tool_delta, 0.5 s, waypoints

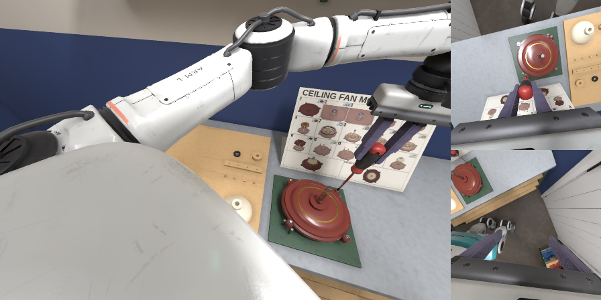R 401 97 -236, 0 100 0, 65 0 -76, 128. L 357 306 278, 0 100 -1, -94 1 34, 31. Base. Head 49 46. Camera 527, 0 72 70, 100 0 0

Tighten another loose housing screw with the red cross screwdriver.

R500500500 L527498480499500479469 B500500500 E499500
